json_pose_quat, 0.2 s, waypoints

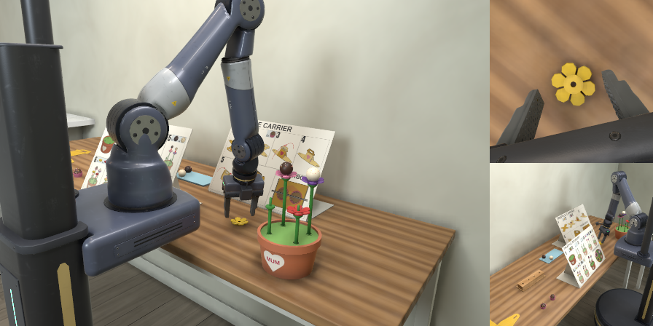R 371 -43 41, 17 24 -96, 80 -59 -1, 68. Base. Camera -422 -689 475, 75 60 -27, 63 -78 2
{"arm": {"position": [0.371, -0.043, 0.041], "rotation": [0.070, -0.884, -0.445, -0.129], "gripper": 0.068}, "base": [0.000, 0.000, 0.000]}

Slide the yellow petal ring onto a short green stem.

{"arm": {"position": [0.372, -0.043, 0.023], "rotation": [0.069, -0.883, -0.445, -0.129]}}
